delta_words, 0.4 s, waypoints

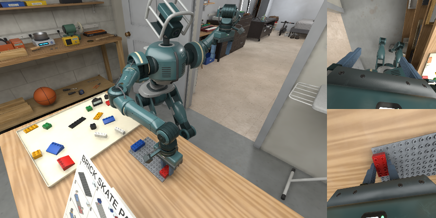R 14 602 387, 0 100 -1, -73 1 69, 31. L 320 305 920, 0 100 0, -85 0 -52, 110. Base. Camera 626, 0 60 80, 100 0 0

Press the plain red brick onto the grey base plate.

R down 1 tipaway 1 open 11 L near 3 tipaway 0 B500500500
